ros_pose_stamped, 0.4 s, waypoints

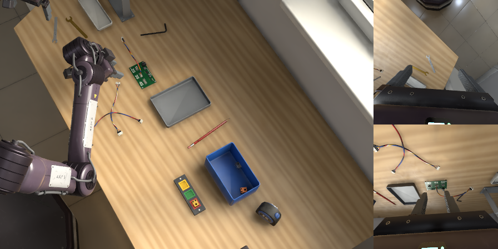R 559 -244 819, 37 -32 -87, 62 79 -3, 40. L 610 63 893, 0 0 -100, 0 100 0, 110. Camera -141 -678 2323, 38 10 -92, 37 -93 5
right_pose: {position: {x: 0.5591, y: -0.2439, z: 0.8190}, orientation: {x: 0.311, y: 0.916, z: -0.097, w: 0.235}}
right_gripper: {position: 0.0396}
left_pose: {position: {x: 0.6104, y: 0.0633, z: 0.8927}, orientation: {x: 0.000, y: -1.000, z: -0.001, w: 0.001}}
left_gripper: {position: 0.1100}

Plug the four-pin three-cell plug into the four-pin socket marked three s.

finished: true
